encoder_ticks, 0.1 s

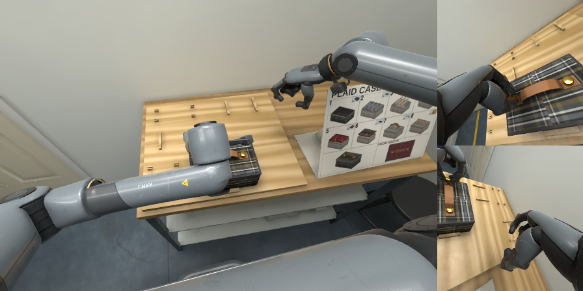R joints 15 92 -22 118 96 -45 -12, 528 -328 212, 0 0 -100, 76 65 0, 21, tips 17 20 108, 26 72 109, 6 44 74, -13 40 66. L joints 46 26 -73 119 16 -106 97, 444 -44 141, -4 1 -100, -98 -18 4, 10, tips 17 -33 123, 25 -59 125, 6 -60 124, -13 -42 58. Torso joints 706. Base. Head -13 55. Camera 121 -16 650, 56 -13 -82, -22 -98 0
2224,3099,1794,3392,3143,1532,1913,21,17,20,108,26,72,109,6,44,74,-13,40,66,2572,2339,1214,3401,2233,840,3156,10,17,-33,123,25,-59,125,6,-60,124,-13,-42,58,706,0,0,2048,1903,2674

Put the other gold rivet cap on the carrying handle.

2224,3099,1795,3392,3142,1532,1914,21,18,20,108,26,73,109,6,44,75,-13,40,66,2571,2341,1213,3403,2231,842,3156,0,18,-39,122,25,-57,124,6,-57,124,-13,-42,58,706,0,0,2048,1904,2674
